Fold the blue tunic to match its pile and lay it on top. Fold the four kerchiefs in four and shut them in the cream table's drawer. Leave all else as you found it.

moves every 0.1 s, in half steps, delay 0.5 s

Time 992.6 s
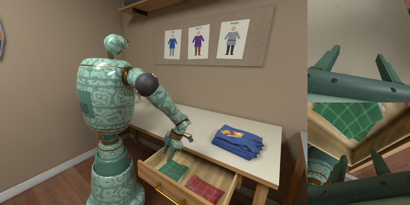C517 R512632419464593504524513404048e491528389 L473602609520582446406500466080e395564613

R484512512494528511500
R487518508497524510500
R487526506499518510500
R489532505501510510500e540516516
R492534503503504508497e601490546
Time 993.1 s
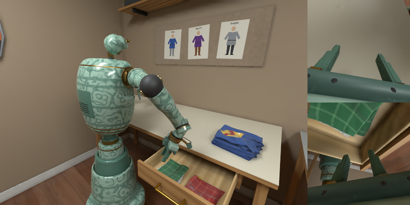C517 R508635422457590510498510401041e495529390 L473602609520582446406500466080e395564613

R492538499503500508500e635484574
R490550499501498508500e631512591
R490552499501498508500
R492538499
R498518502502500502500
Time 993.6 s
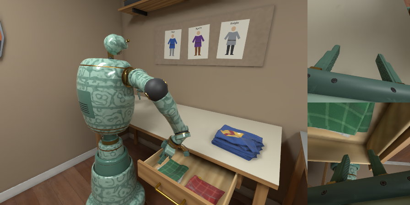C517 R504642425450585517477506403040e508531396 L473602609520582446406500466080e395564613

R498508500
R498508500
R500508502500500502500e505512507
R496508501e503510506
R496506499e499508504
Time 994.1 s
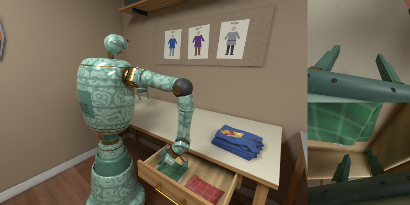C517 R502653424444581517478505403038e529536413 L473602609520582446406500466080e395564613

R498502500e498504500
Re496502499
hold
hold
R499504504
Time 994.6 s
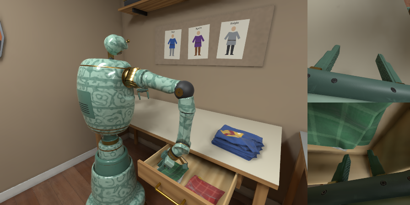C517 R502656424443580518477505403038e532539416 L473602609520582446406500466080e395565613

R497508504500502500500
R496510501500504500497e493510493 Le500500500
R496510501500506500500e488512488
R496512501500506500500e488514488
R498512502
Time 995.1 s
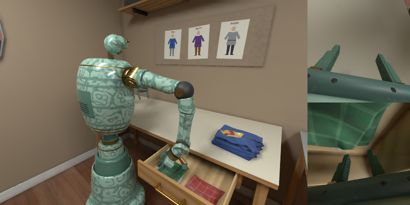C517 R502656424443580518477505403038e532540416 L473602609520582446406500466080e395564613

hold
hold
hold
hold
hold
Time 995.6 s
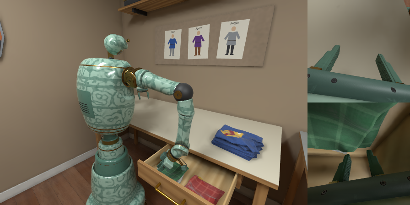C517 R501659425443580519475505403035e530543415 L473602609520582446406500466080e395565613

R498502500
hold
R500502500
R500504500
R500504500
hold
R500502500
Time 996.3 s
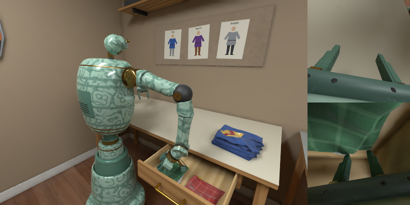C517 R501660426443580519474505403035e530543414 L473602609520582446406500466080e395564613

R500504500
hold
R498502500
R498504500
hold
